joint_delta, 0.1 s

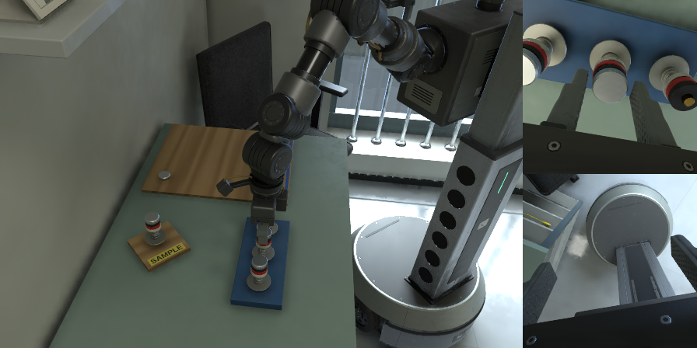R joints 140 -5 -93 112 -60 42 -142, 312 55 1075, 0 0 -100, 0 -100 0, 110. L joints 19 130 -115 92 1 36 -54, -71 765 887, 0 0 -100, 78 -63 0, 42. Torso joints 637. Base. Camera -642 1152 1616, 64 -42 -64, -53 -85 2

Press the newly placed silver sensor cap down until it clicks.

L498502502500500503500505 B500500500
